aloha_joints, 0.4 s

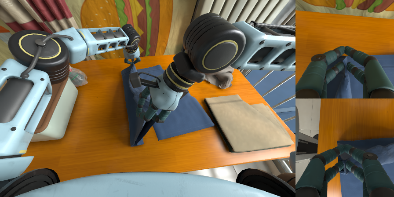R joints 107 42 -81 133 116 -68 84, 276 7 221, -7 46 -88, 99 16 0, 0, tips 19 -5 131, 19 5 132, -19 7 129, -19 -7 129. L joints 102 5 -122 52 -88 57 -28, 701 96 90, 49 10 -86, 20 -98 0, 0, tips 19 5 131, 19 -5 132, -19 -8 130, -19 9 129. Torso joints 569. Base. Head 0 55. Camera 127 0 508, 57 0 -82, 0 -100 0
[1.783, 0.095, -2.136, 0.900, -1.531, 0.999, -0.495, 0.00, 0.019, 0.005, 0.131, 0.019, -0.005, 0.132, -0.019, -0.008, 0.130, -0.019, 0.009, 0.129, 1.866, 0.729, -1.418, 2.329, 2.016, -1.182, 1.468, 0.00, 0.019, -0.005, 0.131, 0.019, 0.005, 0.132, -0.019, 0.007, 0.129, -0.019, -0.007, 0.129, 0.569, 0.000, 0.000, 0.000, 0.001, 0.961]

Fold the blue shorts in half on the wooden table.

[1.789, 0.103, -2.137, 0.914, -1.534, 0.997, -0.488, 0.00, 0.019, -0.019, 0.116, 0.019, 0.031, 0.106, -0.019, 0.023, 0.109, -0.019, -0.021, 0.111, 1.869, 0.723, -1.418, 2.331, 2.016, -1.181, 1.475, 0.00, 0.019, 0.019, 0.116, 0.019, -0.032, 0.106, -0.019, -0.022, 0.110, -0.019, 0.022, 0.110, 0.569, 0.030, -0.098, 0.000, -0.002, 0.960]
